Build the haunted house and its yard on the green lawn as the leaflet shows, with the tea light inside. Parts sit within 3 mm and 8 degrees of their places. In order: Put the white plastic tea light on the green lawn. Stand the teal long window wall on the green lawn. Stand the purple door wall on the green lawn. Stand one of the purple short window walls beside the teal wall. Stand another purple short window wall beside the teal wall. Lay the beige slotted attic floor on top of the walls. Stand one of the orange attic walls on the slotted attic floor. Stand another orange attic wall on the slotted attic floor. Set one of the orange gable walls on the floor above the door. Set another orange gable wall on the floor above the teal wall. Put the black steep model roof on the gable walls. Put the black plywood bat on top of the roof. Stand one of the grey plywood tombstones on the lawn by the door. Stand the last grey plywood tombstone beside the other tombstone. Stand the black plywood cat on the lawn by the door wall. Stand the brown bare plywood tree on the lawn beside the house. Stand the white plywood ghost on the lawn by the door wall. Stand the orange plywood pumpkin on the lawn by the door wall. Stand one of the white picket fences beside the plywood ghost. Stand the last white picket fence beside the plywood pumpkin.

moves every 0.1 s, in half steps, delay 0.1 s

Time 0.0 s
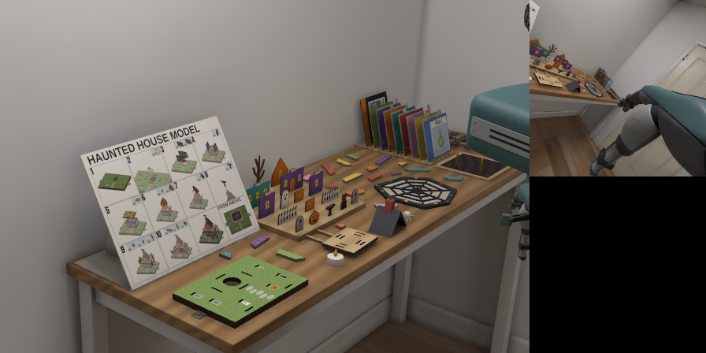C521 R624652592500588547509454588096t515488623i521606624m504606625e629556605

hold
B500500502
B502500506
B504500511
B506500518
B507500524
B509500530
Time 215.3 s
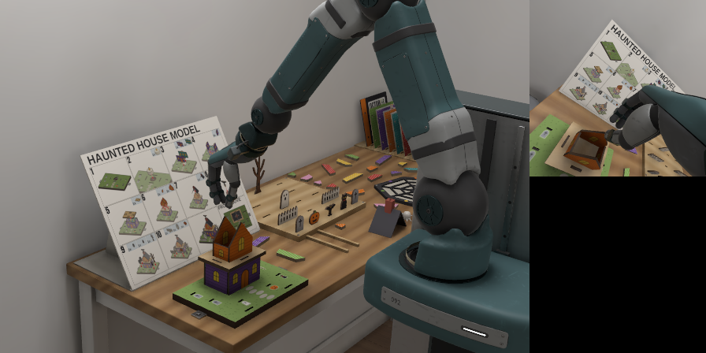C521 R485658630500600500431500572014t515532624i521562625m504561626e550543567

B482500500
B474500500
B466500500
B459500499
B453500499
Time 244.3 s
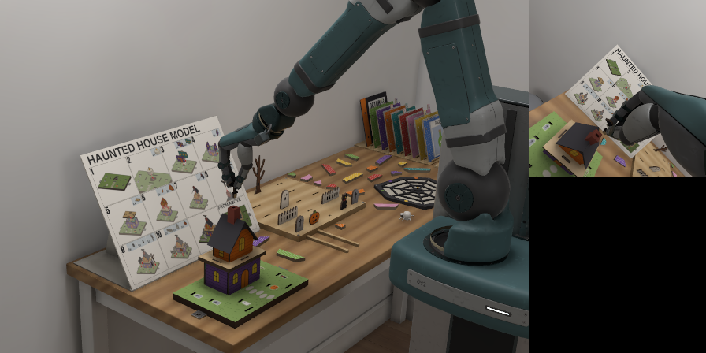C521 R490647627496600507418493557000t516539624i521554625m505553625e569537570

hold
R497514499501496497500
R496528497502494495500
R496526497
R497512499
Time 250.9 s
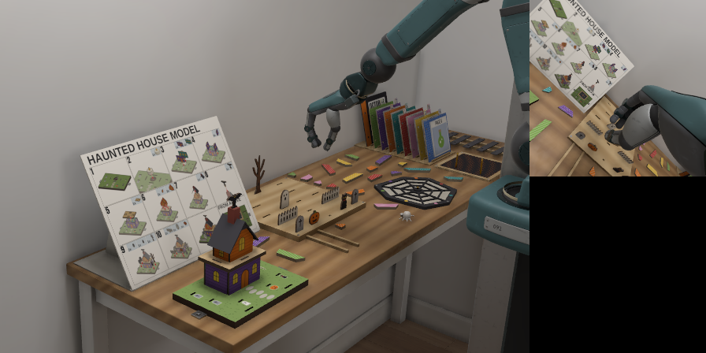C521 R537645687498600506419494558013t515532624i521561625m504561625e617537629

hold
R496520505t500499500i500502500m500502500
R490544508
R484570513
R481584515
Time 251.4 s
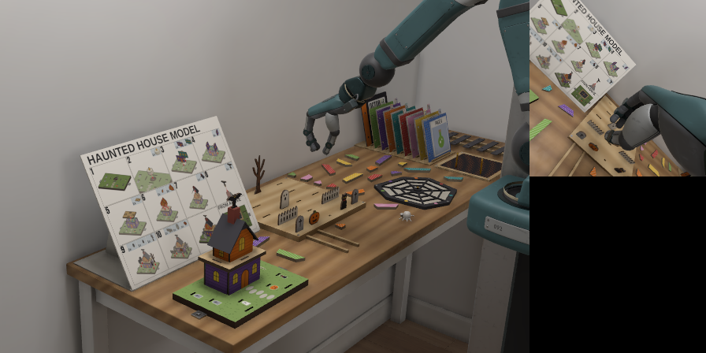C521 R536649688498600506419495558016t515532624i521562625m504562625e614538631

R480592518
R480592518
R480592518
R480592518501502502500
R482592517
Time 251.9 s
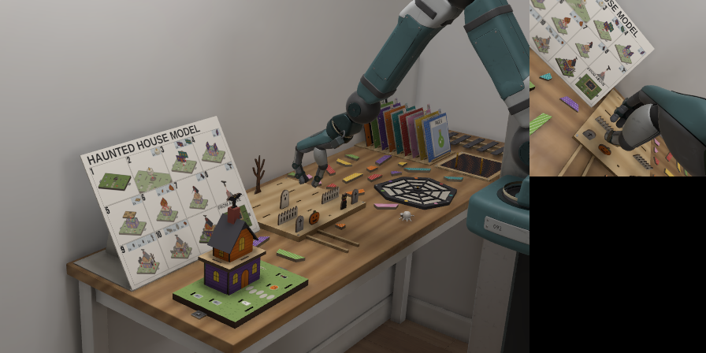C521 R531671692498600506419495558016t515531624i521563625m504563625e598549644

R484590513
R489576508
R496558505
R500538500
R500524500
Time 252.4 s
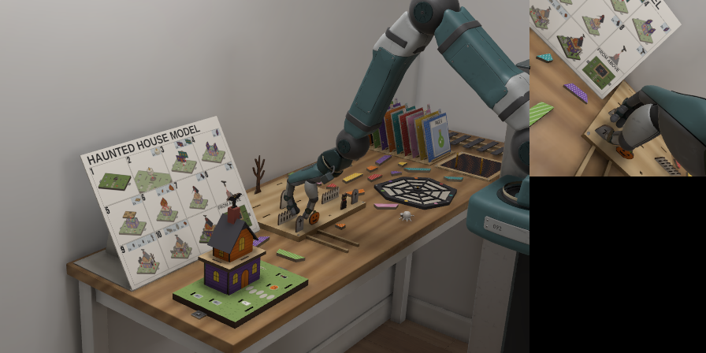C521 R527692695497600506419494558016t515531624i521563625m504563625e586563654

R500512500
hold
hold
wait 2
Rt500504500i500496500m500495500
hold
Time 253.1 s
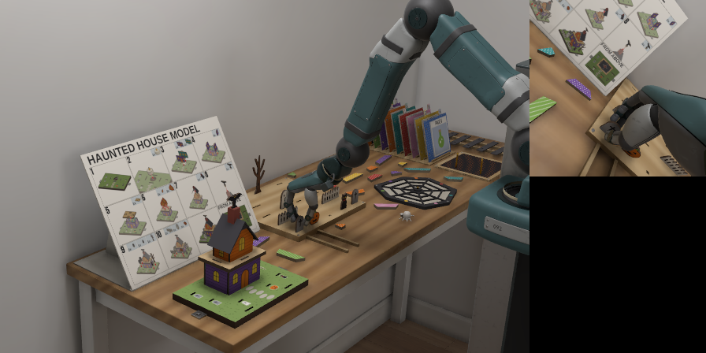C521 R527695695497600506419494558016t515531624i521563625m504563625e584565655

Rt500504500i500496500m500495500
Rt500504500i500496500m500495500
Ri500496500m500495500
Rt500503500i500496500m500495499
Rt500504500i500496500m500495499
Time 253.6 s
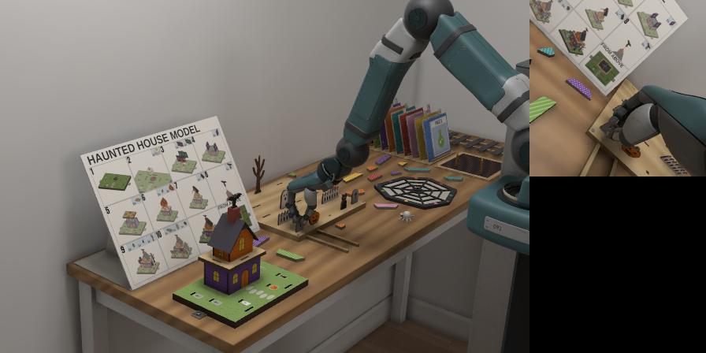C521 R527695695497600506419494558004t515537624i521557625m504555626e584565655

Rt500499500i500495500m500499500
Rt500501500i500499500
Rt501506498i500498499m500498499
Rt501511497i500496498m500497498
hold
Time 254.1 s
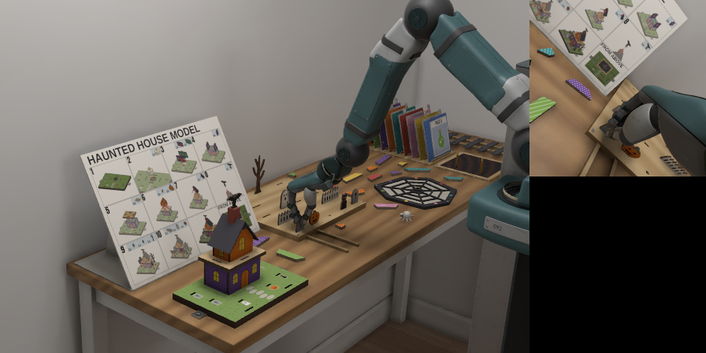C521 R527695695497600506419494558001t515537625i521554626m504553626e584565655

Ri499494498m500496498
hold
R500496500
R502480499
R504460495
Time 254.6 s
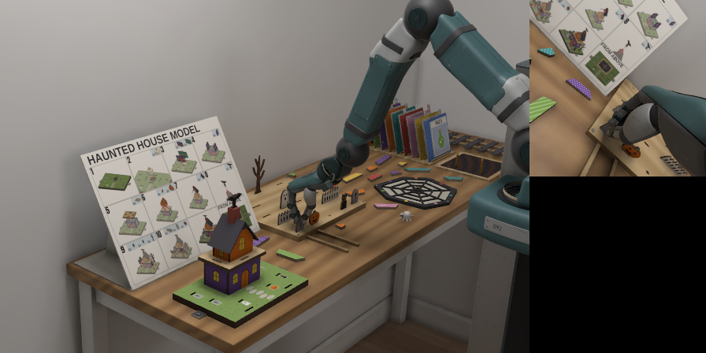C521 R527695695497600506419494558000t515539624i521554625m504553625e584565655

R513436491
R522420486
R529414482
R530414479
R530414479
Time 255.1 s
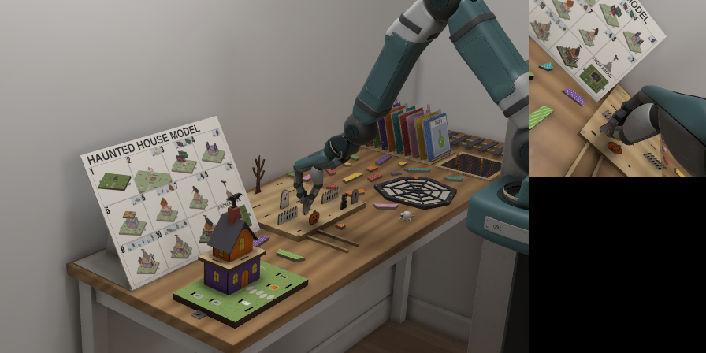C521 R531679693497600507419494558000t515539624i521554626m504553625e594553647

R532414480500502500500
R532414480
R530416479
R524430482
R518446488
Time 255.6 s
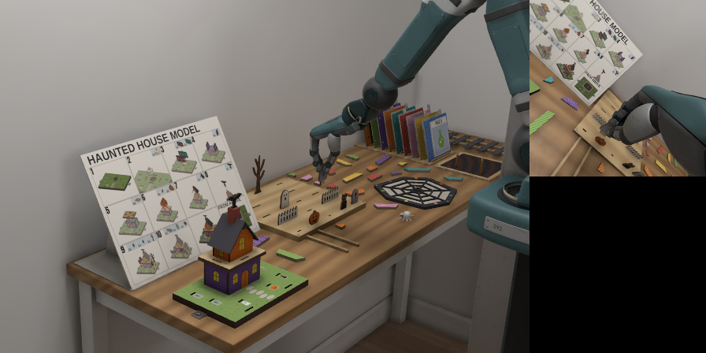C521 R539657687496600507420493559000t515539624i521554625m504553625e611540634

R512466493
R507478496
R504490498
hold
hold
